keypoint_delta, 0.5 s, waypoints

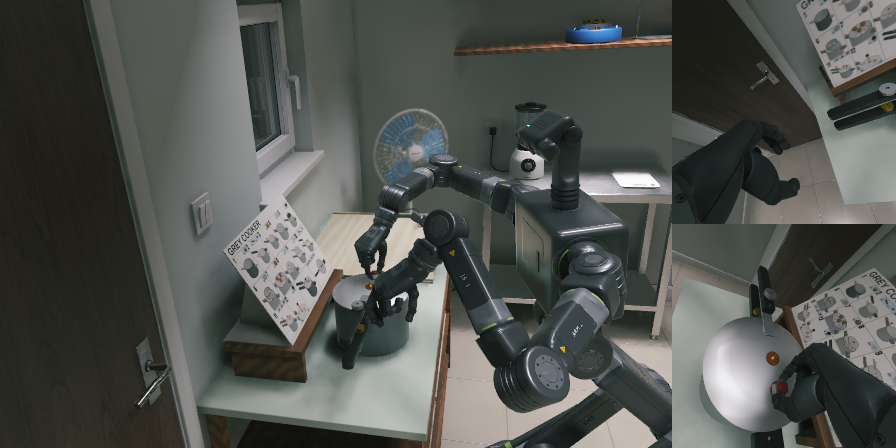R 59 729 1390, 0 100 0, -76 1 -65, 8, tips 15 30 124, 15 63 125, 6 44 66, -10 41 59, -21 40 53. L 76 607 957, 1 100 0, 100 -1 4, 44, tips 15 -17 124, 24 -76 125, 6 -77 126, -10 -41 66, -21 -39 60. Base. Camera 911, -3 38 92, 100 7 0

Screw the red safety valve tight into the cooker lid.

R497500501500500475504500522t501509498i501491497m500501497r499502497l500502498 L500500500495500499504500499t500500500i500500500m500501500r500500500l500500500 B500500500
